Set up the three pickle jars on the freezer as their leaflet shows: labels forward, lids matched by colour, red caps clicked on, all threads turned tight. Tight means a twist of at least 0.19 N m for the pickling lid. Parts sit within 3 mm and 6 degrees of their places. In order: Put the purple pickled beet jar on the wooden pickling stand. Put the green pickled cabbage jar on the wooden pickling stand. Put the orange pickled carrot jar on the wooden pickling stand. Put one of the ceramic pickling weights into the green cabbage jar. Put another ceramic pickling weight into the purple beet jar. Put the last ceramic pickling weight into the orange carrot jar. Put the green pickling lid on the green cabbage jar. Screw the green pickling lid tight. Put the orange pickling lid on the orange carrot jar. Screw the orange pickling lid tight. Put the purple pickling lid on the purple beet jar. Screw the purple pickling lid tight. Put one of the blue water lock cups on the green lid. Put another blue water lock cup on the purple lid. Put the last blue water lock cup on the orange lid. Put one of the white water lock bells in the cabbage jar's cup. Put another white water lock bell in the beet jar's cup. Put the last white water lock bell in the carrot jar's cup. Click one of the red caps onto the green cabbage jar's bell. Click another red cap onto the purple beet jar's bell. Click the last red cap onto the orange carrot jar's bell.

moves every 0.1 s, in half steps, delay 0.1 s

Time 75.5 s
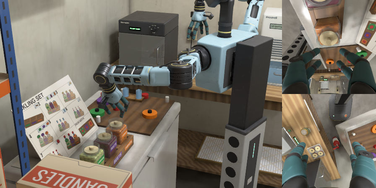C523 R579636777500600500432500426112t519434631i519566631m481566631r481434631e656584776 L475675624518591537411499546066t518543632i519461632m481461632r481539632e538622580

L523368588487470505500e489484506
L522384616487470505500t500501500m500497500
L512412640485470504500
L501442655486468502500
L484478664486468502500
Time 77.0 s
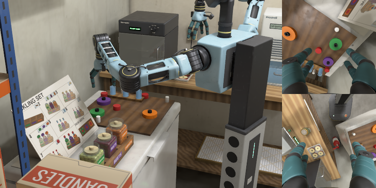C523 R579636777500600500432500426112t519434631i519566631m481566631r481434631e656584776 L450682695501600506402502479084t518550631i519450631m481450631r481550631e488647630

L460650524488478501500
L476626513
L489596506497494503500
L497556503
L500528500
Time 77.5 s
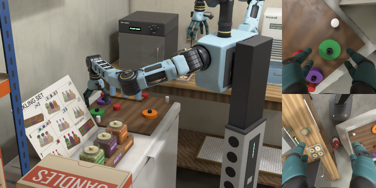C523 R579636777500600500432500426112t519434631i519566631m481566631r481434631e656584776 L442710699501600499406501467084t518550631i519450631m481450631r481550631e489655639

hold
hold
hold
hold
L503512497502498501500
L503526497
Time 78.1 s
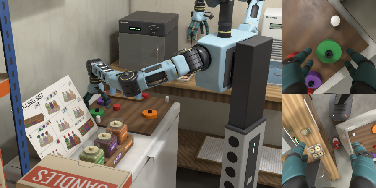C523 R579636777500600500432500426112t519434631i519566631m481566631r481434631e656584776 L442711700500600500406500467084t518550631i519450631m481450631r481550631e489655639

L503538497502498501500
L503542499
L501530498
hold
hold
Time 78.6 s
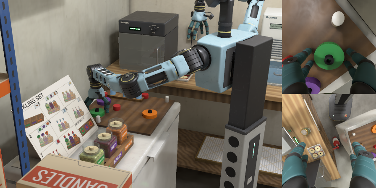C523 R579636777500600500432500426112t519434631i519566631m481566631r481434631e656584776 L442718699500600500406500466084t518550631i519450631m481450631r481550631e490658639

Lt500494500i500506500m500506500r500493500
Lt500488500i500512500m500512500r500487500
L503498499t500488500i500512500m500512500r500487500
Lt500488500i500512500m500512500r500489500
Lt500499500i500503500m500503500r500497500
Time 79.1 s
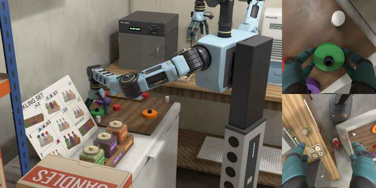C523 R579636777500600500432500426112t519434631i519566631m481566631r481434631e656584776 L442719699500600500406500466065t518540631i519459631m481459631r481540631e490658639

Lt500497500i500508500m500508500r500491500
Lt500493499i500514499m500514499r500486499
Lm500513499
Li500513499
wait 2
L503476497500494500500
L504448491500484500500
L510414474500468500500
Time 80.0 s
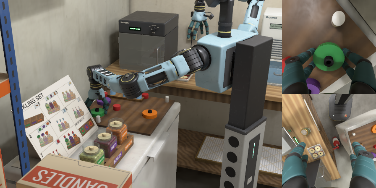C523 R579636777500600500432500426112t519434631i519566631m481566631r481434631e656584776 L442715699500600501407500463063t519539631i519460631m481460631r481539631e490657638

L517394453500454500500
L524386423500442500500
L529388399500436500500
L532398378499432497500
L533408367499430497500
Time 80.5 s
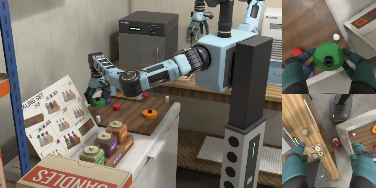C523 R579636777500600500432500426112t519434631i519566631m481566631r481434631e656584776 L446695685498600501426499432063t519539631i519460631m481460631r481539631e492647620

L532418358499430497500
L529426355499432497500
L528432350499432497500
L526438349499430497500
L522444347499430497500e594406429
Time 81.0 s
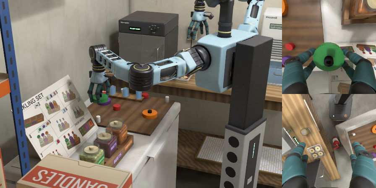C523 R579636777500600500432500426112t519434631i519566631m481566631r481434631e656584776 L453678652498600500474500403063t519539631i519460631m481460631r481539631e506626596

L519448344499430497500
L516452342501430498500
L512458340501430498500
L508462339498430499500
L507468338498432499500
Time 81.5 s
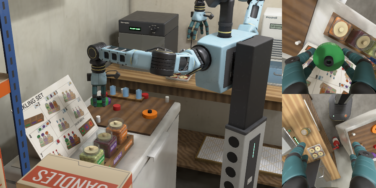C523 R579636777500600500432500426112t519434631i519566631m481566631r481434631e656584776 L455669622499600500520501402063t519539631i519460631m481460631r481539631e526612587

L503476336498432499500
L498484336498430499500e528492493
L494498336498430499500e511502496
L492514340498432499500e495514497
L490540354497444501500
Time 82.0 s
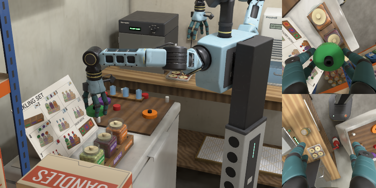C523 R579636777500600500432500426112t519434631i519566631m481566631r481434631e656584776 L455666587500600501565500424063t519539631i519460631m481460631r481539631e531610585

L488562378497456501500
L490570416
L496564452496488500500
L500542480
hold
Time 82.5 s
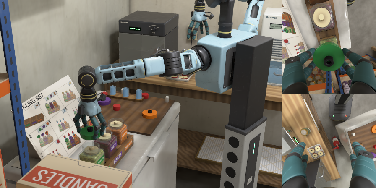C523 R579636777500600500432500426112t519434631i519566631m481566631r481434631e656584776 L452679567501600500582500443063t519539631i519460631m481460631r481539631e526615586

hold
L502500501499500502500
hold
hold
L504512502
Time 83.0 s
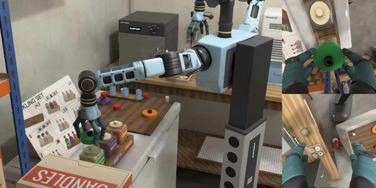C523 R579636777500600500432500426112t519434631i519566631m481566631r481434631e656584776 L452680567500600499582500443063t519539631i519460631m481460631r481539631e526615586

L504528502502500501500
L504540502
L502542501
L502538501
L504532502
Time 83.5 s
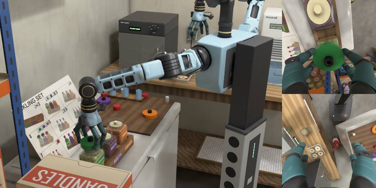C523 R579636777500600500432500426112t519434631i519566631m481566631r481434631e656584776 L452688567500600500582500443063t519539631i519460631m481460631r481539631e525617586

L504520502
hold
hold
hold
L502502501500546500500
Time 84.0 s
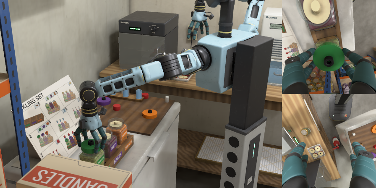C523 R579636777500600500432500426112t519434631i519566631m481566631r481434631e656584776 L452690567499600500581501442063t519539631i519460631m481460631r481539631e525617586

L502502501500590500500
L500502500500624500500t500494500i500511499m500511499r500488499e500516496
L500504500500634500500
L500504500500638500500
L502504501498638499500m500510499
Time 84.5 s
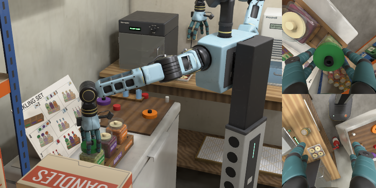C523 R579636777500600500432500426112t519434631i519566631m481566631r481434631e656584776 L452690567499600500505500400063t519539631i519460631m481460631r481539631e525619585

L500504500498638499500e499514497
L500504500500638500500t500494500
L500502500501638498500
L500504500500640500500
L500504500500640500500e501510498
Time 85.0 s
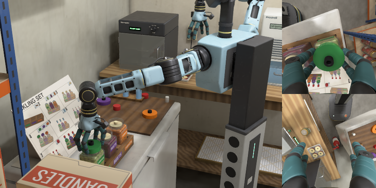C523 R579636777500600500432500426112t519434631i519566631m481566631r481434631e656584776 L452690567500600500424500435063t519539631i519460631m481460631r481539631e525621585

L502504501500638500500
L502504501500638500500
L502504501500638500500e499510497
L502504501500638500500
L502504501500638500500
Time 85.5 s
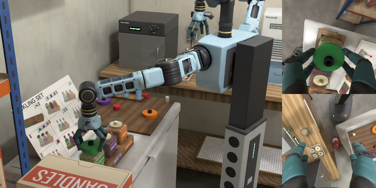C523 R579636777500600500432500426112t519434631i519566631m481566631r481434631e656584776 L452690567500600500409500541063t519539631i519460631m481460631r481539631e526623584

L502504501500638500500
L502504501500638500500e499512497
L502504501500638500500
L502504501500638500500
L502504501500638500500
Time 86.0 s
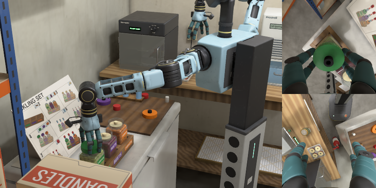C523 R579636777500600500432500426112t519434631i519566631m481566631r481434631e656584776 L452690567500600500487500599063t519539631i519460631m481460631r481539631e526625584

L502504501500638500500e505508498
L502504501500638500500
L502504501500632500500t500496500i501508500m501508500r501492500
L502504501500594500500t500499500i500503500m500503500r500497500
L502502501500550500500t500501500i500499500m500499500r500501500
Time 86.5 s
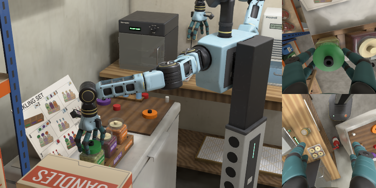C523 R579636777500600500432500426112t519434631i519566631m481566631r481434631e656584776 L452690567500600500565500576064t519539631i519459631m481459631r481539631e526625583

Lt500503500i500497500m500497500r500503500
L500502500t500505500i500495500m500495500r500505500
Lt500507500i500494500m500494500r500507500
Li500497500m500496500r500505500
hold
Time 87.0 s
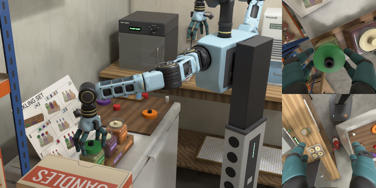C523 R579636777500600500432500426112t519434631i519566631m481566631r481434631e656584776 L452691567500600500571500570077t519546631i519453631m481453631r481546631e526626584

L504498500500492500500r500501500
L503498499500456500500m500501500
L503498499500412500500e500504500
L502498501500380500500
L502498501500368500500
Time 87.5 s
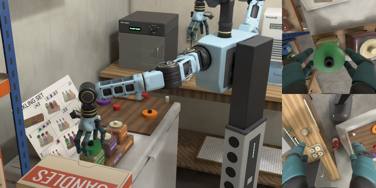C523 R579636777500600500432500426112t519434631i519566631m481566631r481434631e656584776 L452691567500600500527500596077t519547631i519453631m481454631r481547631e526626584

L502498501499364502500
L503498499499364502500
L503498499500364500500e499496502
L503498499500364500500
L502498501500362500500
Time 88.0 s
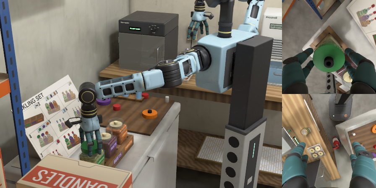C523 R579636777500600500432500426112t519434631i519566631m481566631r481434631e656584776 L452691567500600500433500574077t519547631i519453631m481454631r481547631e526624584

L502498501500362500500
L504498502500362500500e500498500
L504498500500364500500
L504498500500364500500
L503498499500364500500
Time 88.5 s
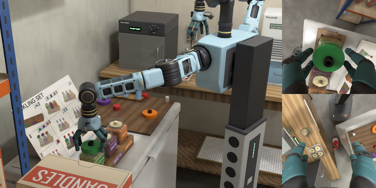C523 R579636777500600500432500426112t519434631i519566631m481566631r481434631e656584776 L452691567500600500400500492077t519547631i519453631m481454631r481547631e526623584

L502498501500364500500
L502498501500364500500e495494502
L502498501500362500500
L502498501500362500500
L503498499500362500500e497498501
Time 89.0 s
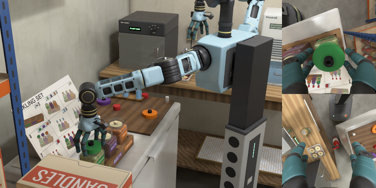C523 R579636777500600500432500426112t519434631i519566631m481566631r481434631e656584776 L452691567500600500465500406077t519547631i519453631m481454631r481547631e525621585

L504498500500364500500
L504498502500364500500
L504498502500364500500
L502498501500364500500
L502498501502370501500e497494503
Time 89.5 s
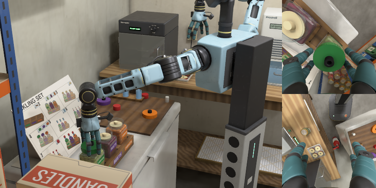C523 R579636777500600500432500426112t519434631i519566631m481566631r481434631e656584776 L452691567500600500561500420077t519547631i519453631m481454631r481547631e525619585

L502500501502408501500
hold
L503498499500484500500
Lt500494500i500506500m500506500r500494500
Lt500488500i500512500m500512500r500488500
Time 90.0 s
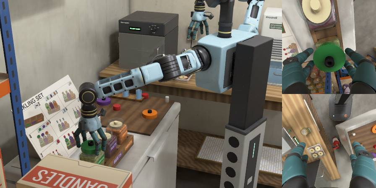C523 R579636777500600500432500426112t519434631i519566631m481566631r481434631e656584776 L452691567500600500582500443075t519546631i519454631m481455631r481546631e524618586

Lt500488500i500512500m500512500r500488500
Lt500499500i500503500m500503500r500497500
Lt500496500i500506500m500507500r500494500
Lt500493499i500511499m500511499r500490499
hold
Li500510499
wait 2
L502498501500544500500
L502498501500590500500
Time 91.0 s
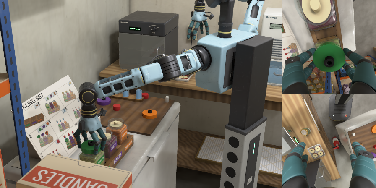C523 R579636777500600500432500426112t519434631i519566631m481566631r481434631e656584776 L452691567500600500578500438064t519540631i519461631m481461631r481540631e524618586

L504498502500622500500
L502498501500634500500e502512496
L502500501500636500500
L503500499500638500500
L503500499500636500500
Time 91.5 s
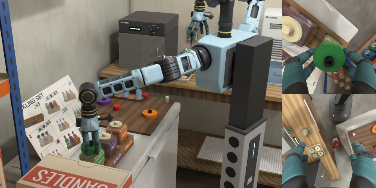C523 R579636777500600500432500426112t519434631i519566631m481566631r481434631e656584776 L452691567500600501494501400064t519540631i519460631m481461631r481540631e525620585

L503498499500636500500e503512497
L503498499500636500500
L502498501499638502500
L502500501499638502500
L502500501500638500500e503508499
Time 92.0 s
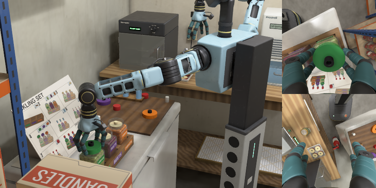C523 R579636777500600500432500426112t519434631i519566631m481566631r481434631e656584776 L452691567500600500417501444064t519540631i519460631m481461631r481539631e525622584

L502498501500636500500
L502500501500636500500
L502500501500636500500e505510498
L502500501500638500500
L502498501500638500500
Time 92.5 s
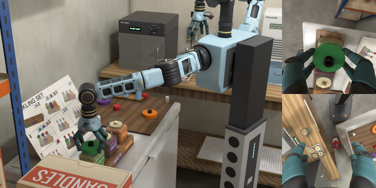C523 R579636777500600500432500426112t519434631i519566631m481566631r481434631e656584776 L452692567501600500409501541064t519540631i519460631m481460631r481539631e525624584

L502500501502638501500
L500500500502636501500e503506499
L500500500502636501500
L500500500499636502500
L502500501499638502500e504512495
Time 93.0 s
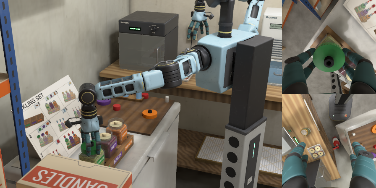C523 R579636777500600500432500426112t519434631i519566631m481566631r481434631e656584776 L452692567501600500487500599063t519540631i519460631m481460631r481539631e526625584

L501500503500638500500
L499500502500630500500
L501498503500592500500
L502498501500550500500
Lt499496500r500488499
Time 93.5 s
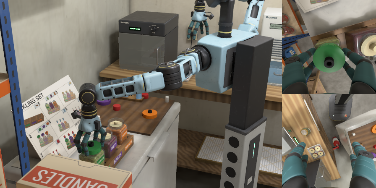C523 R579636777500600500432500426112t519434631i519566631m481566631r481434631e656584776 L452692567500600499567501574062t520539631i519461631m481461631r481541631e526626583

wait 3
Lt499498500i500505500m500505500r500494500
Lt501500500i500499500m500499500r500501500
Lt500502500i500498500m500498500r500502500
Lt500504500i500496500m500496500r500504500
Lt499509500i500492500m500492500r500508500
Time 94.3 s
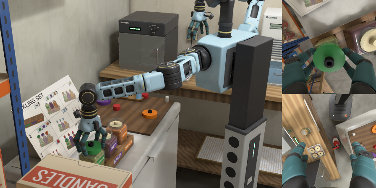C523 R579636777500600500432500426112t519434631i519566631m481566631r481434631e656584776 L452692567500600499571501571066t520541631i519459631m481459631r481543631e526626583

Lt499508500i500493500m500492500
Lt499504500i500496500m500495500r500503500
hold
hold
hold
L502478501
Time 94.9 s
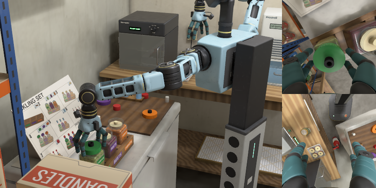C523 R579636777500600500432500426112t519434631i519566631m481566631r481434631e656584776 L452692567500600499571500570080t519548631i519452631m481452631r481549631e526626583

L503458503500498500500
L507438514500488500500
L513430535500474500500t499502500i500498500m500498500r500501500
L523436574500456500500e531484490
L533450614500440500500i500498500e538486489
